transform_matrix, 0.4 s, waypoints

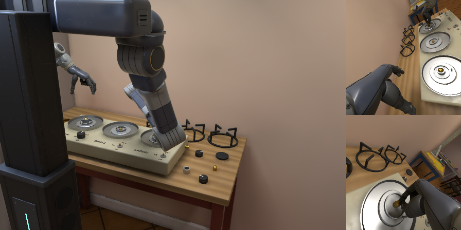R 440 -120 107, 0 -1 -100, 42 -91 1, 0, tips 11 46 120, 19 51 124, 6 45 63, -10 43 56, -22 42 51. L 543 377 206, 0 0 -100, -50 87 0, 93, tips 15 7 124, 24 -101 125, 6 -101 126, -10 -40 66, -21 -39 59. Base. Camera -564 -544 637, 87 32 -37, 36 -93 3
right matrix: 0.907 0.421 -0.003 0.440 0.421 -0.907 -0.008 -0.120 -0.006 0.006 -1.000 0.107; gripper: 0.000; thumb: 0.011 0.046 0.120; index: 0.019 0.051 0.124; middle: 0.006 0.045 0.063; ring: -0.010 0.043 0.056; little: -0.022 0.042 0.051
left matrix: -0.869 -0.495 -0.003 0.543 -0.495 0.869 -0.002 0.377 0.003 0.000 -1.000 0.206; gripper: 0.093; thumb: 0.015 0.007 0.124; index: 0.024 -0.101 0.125; middle: 0.006 -0.101 0.126; ring: -0.010 -0.040 0.066; little: -0.021 -0.039 0.059
base: 0.000 0.000 0.000

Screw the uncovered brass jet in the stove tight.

right matrix: 0.903 0.430 -0.007 0.440 0.430 -0.903 -0.007 -0.118 -0.009 0.003 -1.000 0.107; thumb: 0.016 0.051 0.117; index: 0.020 0.039 0.118; little: -0.021 0.041 0.051
left matrix: -0.869 -0.495 -0.002 0.543 -0.495 0.869 -0.001 0.377 0.002 0.000 -1.000 0.206; thumb: 0.015 0.008 0.125; little: -0.021 -0.040 0.059
